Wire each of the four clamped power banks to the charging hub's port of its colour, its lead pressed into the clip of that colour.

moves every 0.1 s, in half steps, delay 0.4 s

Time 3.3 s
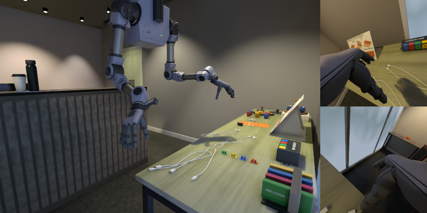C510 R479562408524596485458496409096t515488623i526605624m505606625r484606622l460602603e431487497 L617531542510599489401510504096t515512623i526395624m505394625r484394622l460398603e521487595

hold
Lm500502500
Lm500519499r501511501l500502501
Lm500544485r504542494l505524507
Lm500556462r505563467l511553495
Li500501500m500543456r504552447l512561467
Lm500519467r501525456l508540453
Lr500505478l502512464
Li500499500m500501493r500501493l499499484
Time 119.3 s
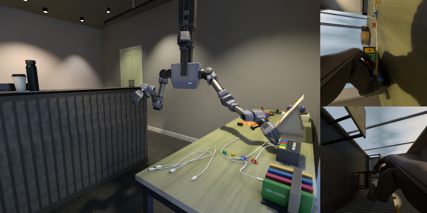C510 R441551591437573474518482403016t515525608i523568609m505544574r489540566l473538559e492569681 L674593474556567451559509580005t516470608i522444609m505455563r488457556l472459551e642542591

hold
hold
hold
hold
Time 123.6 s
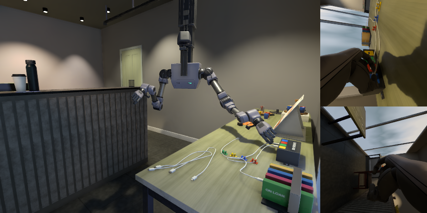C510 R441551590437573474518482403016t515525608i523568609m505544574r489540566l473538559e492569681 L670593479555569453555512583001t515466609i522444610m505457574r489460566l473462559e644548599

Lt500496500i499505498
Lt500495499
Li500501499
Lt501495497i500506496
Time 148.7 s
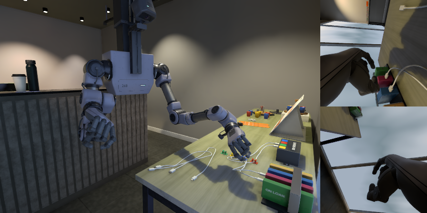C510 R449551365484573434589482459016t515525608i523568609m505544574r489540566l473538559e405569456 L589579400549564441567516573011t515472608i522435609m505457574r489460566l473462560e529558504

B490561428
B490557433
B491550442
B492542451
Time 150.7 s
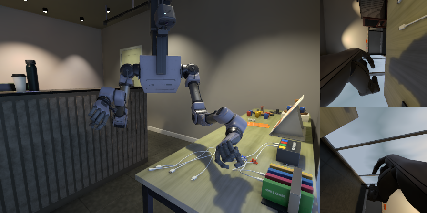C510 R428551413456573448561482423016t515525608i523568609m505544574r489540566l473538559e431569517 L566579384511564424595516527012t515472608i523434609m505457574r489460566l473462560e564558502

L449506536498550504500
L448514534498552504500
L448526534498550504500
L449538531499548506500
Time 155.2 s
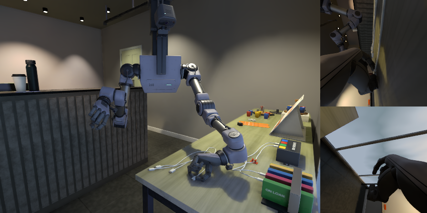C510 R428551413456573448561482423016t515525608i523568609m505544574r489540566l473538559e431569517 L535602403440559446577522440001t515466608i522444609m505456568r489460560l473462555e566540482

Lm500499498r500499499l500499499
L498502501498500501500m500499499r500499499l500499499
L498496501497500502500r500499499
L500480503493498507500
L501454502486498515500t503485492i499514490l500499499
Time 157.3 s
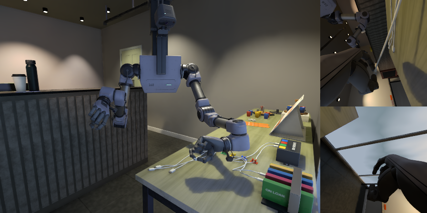C510 R428551413456573448561482423016t515525608i523568609m505544574r489540566l473538559e431569517 L537580403433533433574524438002t515467608i522444609m505454562r488457556l472460550e571552496

L556502514503454500500t502486493i499512492
L558502513503454498500t503484492i499514491
L557502511503454498500t504482491i499515490
L557502511502454499500
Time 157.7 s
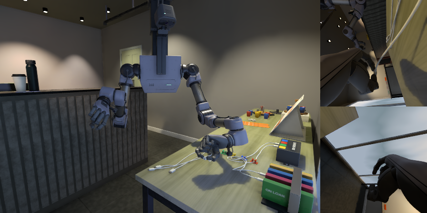C510 R428551413456573448561482423016t515525608i523568609m505544574r489540566l473538559e431569517 L548580406454535418589525461002t515467608i522444609m505455563r488457556l472460550e576561512

L557502511502454499500t504481490i499517489
L559502510503454498500
L556502510504454499500
L556504510502454499500
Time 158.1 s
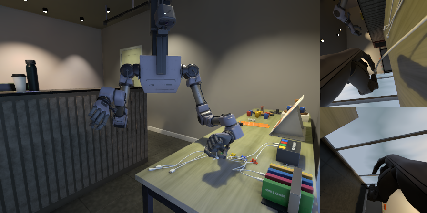C510 R428551413456573448561482423016t515525608i523568609m505544574r489540566l473538559e431569517 L562581408485538409597525494002t515466608i522444609m505455563r488457556l472460550e579566529

L556504510502454499500
L557504508503452498500
L559504507505452497500
L557506504506454498500
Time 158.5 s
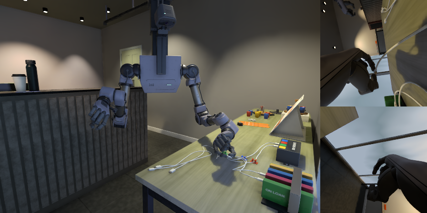C510 R428551413456573448561482423016t515525608i523568609m505544574r489540566l473538559e431569517 L576581411516541410593524527001t515466608i522444610m505455563r488457556l472460550e576568539

L557508501507456500500
L553512495511464505500
L547524487516476513500
L543534477522486517500
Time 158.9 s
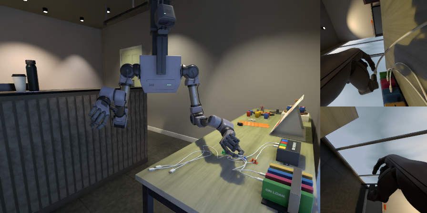C510 R428551413456573448561482423016t515525608i523568609m505544574r489540566l473538559e431569517 L589581413545542421579522557001t515466608i522444610m505455563r488457556l472460550e568570542

L538540471521494519500
L531536471515498514500
L524526478507498507500
L518516485t503483492i499516490
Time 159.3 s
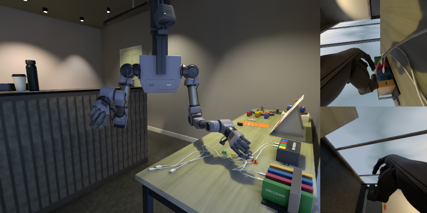C510 R428551413456573448561482423016t515525608i523568609m505544574r489540566l473538559e431569517 L601584413560550438561520576001t515466608i522444610m505455563r488457556l472460550e565570537

L510506490501500502500t503485493i499514491
L507502495t502490495i499510494m500499499
Lt502491496i499509495
hold
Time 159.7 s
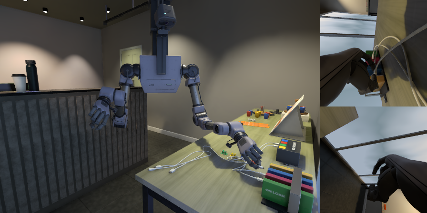C510 R428551413456573448561482423016t515525608i523568609m505544574r489540566l473538559e431569517 L608592408556563446557518580001t515466608i522444610m505455563r488457556l472460550e571568529

hold
L500498497
L504498495503502500500
L504498495
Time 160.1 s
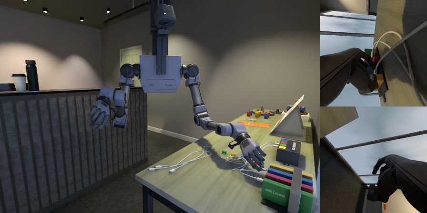C510 R428551413456573448561482423016t515525608i523568609m505544574r489540566l473538559e431569517 L610593406556563447557518581002t515466608i522444610m505454562r488457556l472460550e573567527

hold
L500502497
L502502496
hold
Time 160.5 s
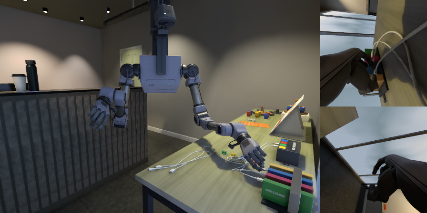C510 R428551413456573448561482423016t515525608i523568609m505544574r489540566l473538559e431569517 L610593406556564447557517580002t515466609i522444610m505454562r488457556l472460550e573567526

L503498498
L503498498
L505500497
L505500497t502489495i499510494m500501501
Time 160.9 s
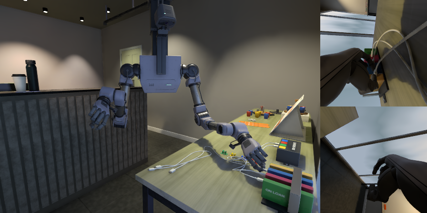C510 R428551413456573448561482423016t515525608i523568609m505544574r489540566l473538559e431569517 L611593405555564447557517580002t515466609i522444610m505454562r488457556l472460550e574566525

Lt502487494i499512493
Lt503486493i499514491
Lt503484492i499515490
Lt503482491i499517489
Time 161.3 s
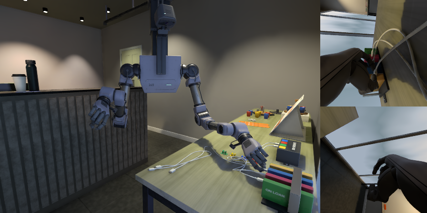C510 R428551413456573448561482423016t515525608i523568609m505544574r489540566l473538559e431569517 L611593405555564447557517580002t515466608i522444610m505454562r488457556l472460550e574566525

Lt504481490i499517488
hold
Lt504482490
Lt504480489i499518487
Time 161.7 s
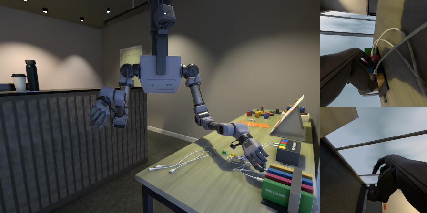C510 R428551413456573448561482423016t515525608i523568609m505544574r489540566l473538559e431569517 L611593405555564447557517580001t515466608i522444610m505455563r488457556l472460550e574566525

Li499519486
hold
L503498498t504479488
L504498499
hold
L505500497
L507498493
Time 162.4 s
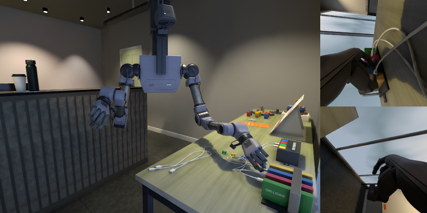C510 R428551413456573448561482423016t515525608i523568609m505544574r489540566l473538559e431569517 L611593405555564447557517580001t515466608i522444610m505455563r488457556l472460550e574566525

L510496490
L512496489
L514498488
L514498488
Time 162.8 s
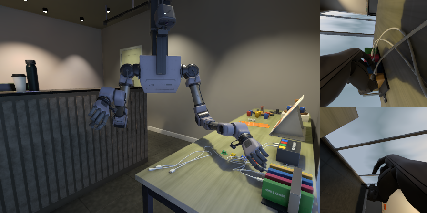C510 R428551413456573448561482423016t515525608i523568609m505544574r489540566l473538559e431569517 L611593405555564447557517580001t514466608i522444610m505455563r488457556l472460550e574566525

L515498487
L517498486
hold
hold
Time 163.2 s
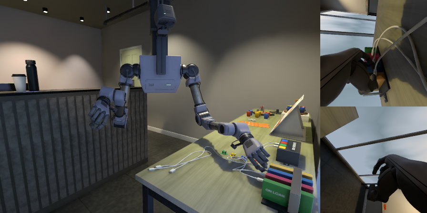C510 R428551414456573448561482423016t515525608i523568609m505544574r489540566l473538559e431569517 L612593404555565447557517580001t515466608i522444610m505455563r488457556l472460550e575566524

hold
L510498490t503487494i499512493
L509500491t501498499i500502499
L507500495t500501500i500499500
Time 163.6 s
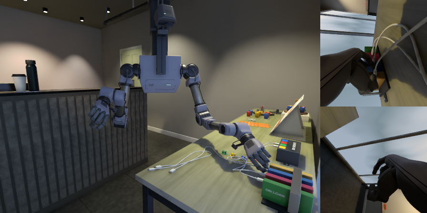C510 R427551414456573448561482423016t515525608i523568609m505544574r489540566l473538559e431569517 L613593404555565447557517580002t515466608i522444609m505455563r488457556l472460550e576565523

L505502497
L503502498t499501501i500499501
Lt499501500i500499500
L502500499t499505501i500495500
L501498502t500507502i501491500m500501505r500502504l500502504
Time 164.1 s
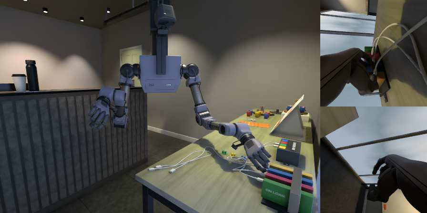C510 R428551413456573448561482423016t515525608i523568609m505544574r489540566l473538559e431569517 L613593403555564447557517580003t515468607i522444609m505455563r488457556l472460550e575565523

L496492505t501506501m500501506r500503506l501503505
L490484510t501501500i500496500m500500506r500503507l501502506
L482474515t501498499m500500506r500501506l500501505
L476466522t500500499i500498500m500500505r500500505l500500504
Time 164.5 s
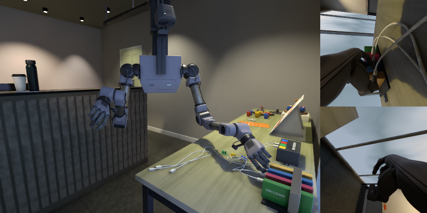C510 R428551413456573448561482423016t515525608i523568609m505544574r489540566l473538559e431569517 L613593403555564447557517580007t514470608i522441609m505455563r488457556l472460550e575565523

L466456531t500501500m500500504
L457450540m500500502
L459438546501496502500l500500501
L468428552503494505500
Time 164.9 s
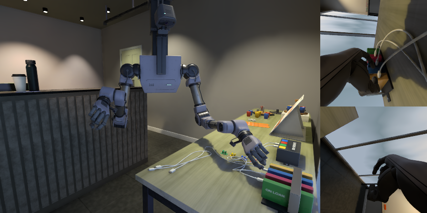C510 R428551413456573448561482423016t515525608i523568609m505544574r489540566l473538559e431569517 L610588406555564447557517580012t515473608i523435609m505456571r489460564l473462557e574566526

L482416554503490508500
L495406559504486509500
L501412560505484511500
L503420559505484511500
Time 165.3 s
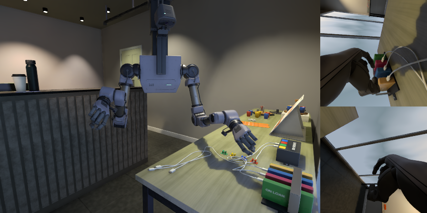C510 R428551413456573448561482423016t515525608i523568609m505544574r489540566l473538559e431569517 L602576415556565448556517581015t515474608i523433609m505456574r489460566l473462559e570569532

L502440548503486508500
L502462530503490505500
L500482514
hold
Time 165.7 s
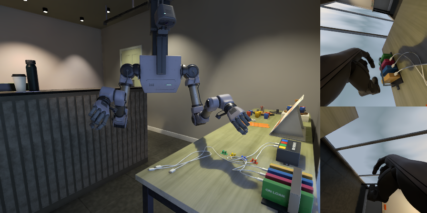C510 R428551413456573448561482423016t515525608i523568609m505544574r489540566l473538559e431569517 L601558428556570456546518587015t515474608i523433609m505456574r489460566l473462560e570569535

hold
hold
B500500503
B500500511
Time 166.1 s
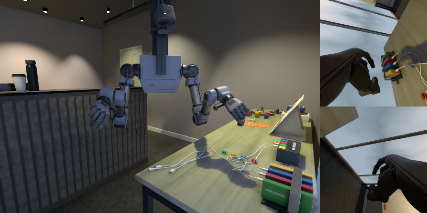C510 R428551413456573448561482423016t515525608i523568609m505544574r489540566l473538559e431569517 L601551434556573460540518590015t515474608i523433609m505456574r489460566l473462560e572569535

B500501523
B500502535
B499502546
B499502555
B499503564
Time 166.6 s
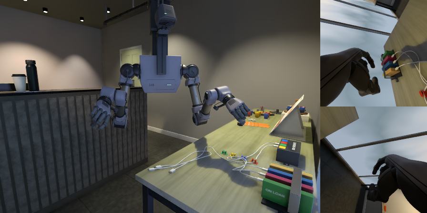C510 R431551412457573447563482424016t515525608i523568609m505544574r489540566l473538559e432569516 L603551436557573461538518591015t515474608i523433609m505456574r489460566l473462560e572569536

B499503571
B499504575
B499504576
B499504577
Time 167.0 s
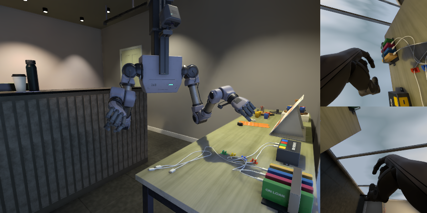C510 R453551404465573441573482434016t515525608i523568609m505544574r489540566l473538559e438569508 L619551453562573470525518595015t515474608i523433609m505456574r489460566l473462560e574569546

B499503576
B499503574
B499503568
B499503561
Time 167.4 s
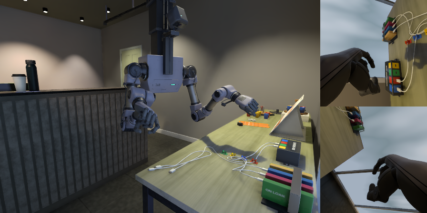C510 R488551398479573435586482452016t515525608i523568609m505544574r489540566l473538559e450569497 L640551484567573484503518598015t515474608i523433609m505456574r489460566l473462560e575569564

B499503551
B499502541
B499501530
B500501519
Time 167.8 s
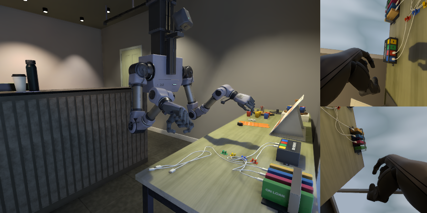C510 R522551400493573432594482472016t515525608i523568609m505544574r489540566l473538559e464569488 L652551517569573499482518597015t515474608i523433609m505456574r489460566l473462560e572569581

hold
hold
hold
hold
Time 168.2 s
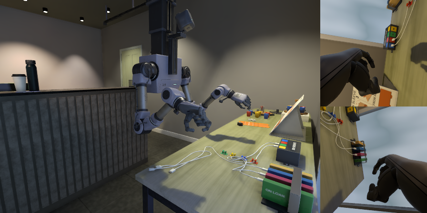C510 R540551405501573432597482483016t515525608i523568609m505544574r489540566l473538559e473569485 L656551535568573507471518594015t515474608i523433609m505456574r489460566l473462560e568569591

hold
R500502500
R492506503498506501500t500501500i500499500
R482514505498514501500t501506498i500495498m500500498r500501499l500500499
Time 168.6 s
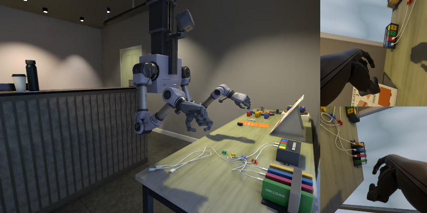C510 R541551405502573432597482483016t515525608i523568609m505544574r489540566l473538559e474569485 L656551535568573508470518594015t515474608i523433609m505456574r489460566l473462560e567569591

R468526513497528502500t500501500i500499500m500500499r500501500l500499500
R454538518495538503500t500505499i499495499m500500499r500500499l500500499
R446546521495544503500t499498501i500501501m500500501r500500501l500500501
R441548520493548505500t500501500i500498500r500499500l500501500
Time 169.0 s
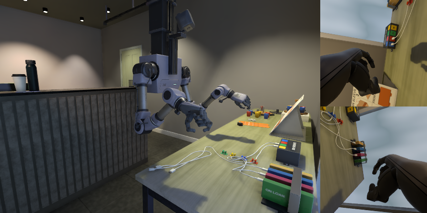C510 R540552405499573431596482480015t516525608i523567609m505544574r489540566l473538559e474569486 L656551535568573508470518594015t515474608i523433609m505456574r489460566l473462560e567569591

R441548520492548506500t500498501i500502501r500500501l500500501
R441548520492548506500
R441548520495548506500
R442548519493548505500i500501500
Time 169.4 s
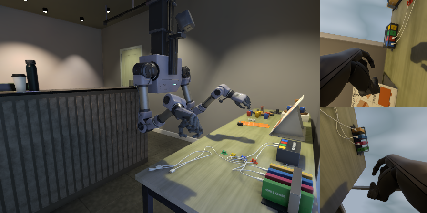C510 R529560409479571433588483455010t515528608i522564609m505544574r489540566l473538559e477571502 L656551536568573508470518594015t515474608i523433609m505456574r489460566l473462560e567569591

R441548517493548505500
R441548517493548505500
R440550515493548505500
R440552515495546506500
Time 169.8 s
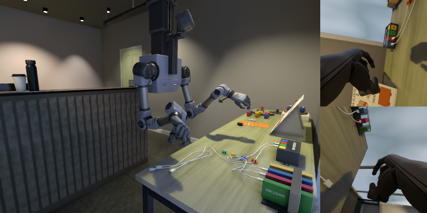C510 R515570413454567441567483428012t516527609i523565610m505544574r489540566l473538560e475571515 L656551536568573508470518594015t515474608i523433609m505456574r489460566l473462560e567569591

R441554517495546506500
R446552514495542503500
R461542510497532502500
R475526506497520502500
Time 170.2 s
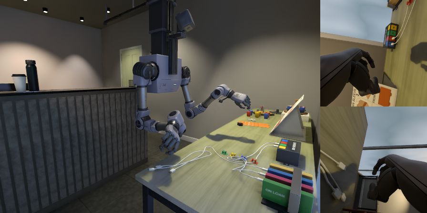C510 R501581418434562458539481410013t516527609i523566610m505544574r489540566l473538560e470571517 L656551536568573508470518594015t515474608i523433609m505456574r489460566l473462560e567569591

R488512504498510501500
hold
hold
hold
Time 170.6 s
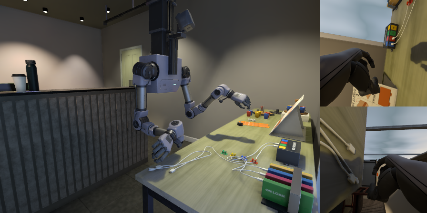C510 R490590421423559476514478403013t516527609i523566610m505544574r489540566l473538560e467571514 L656551536568573508470518594015t515474608i523433609m505456574r489460566l473462560e567569591

R500508500
R500516500502500499500
R498524501
R498530501
R498532501
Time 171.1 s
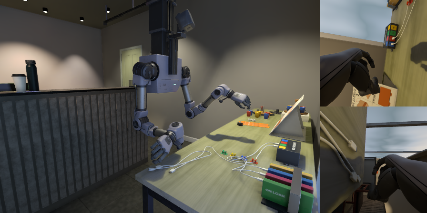C510 R489591421422559477511478403013t516527609i523566610m505544574r489540566l473538560e467571513 L656551536568573508470518594015t515474608i523433609m505456574r489460566l473462560e567569591

R499530498
R499522498
R500516500
R500510500
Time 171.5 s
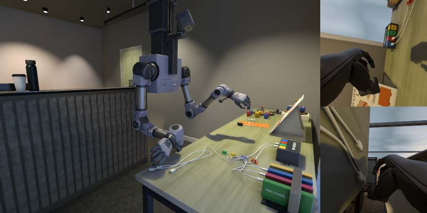C510 R489596422422559478511478403013t516527609i523566610m505544574r489540566l473538560e467571513 L656551536568573508470518594015t515474608i523433609m505456574r489460566l473462560e567569591

R500506500
hold
R500502500
hold
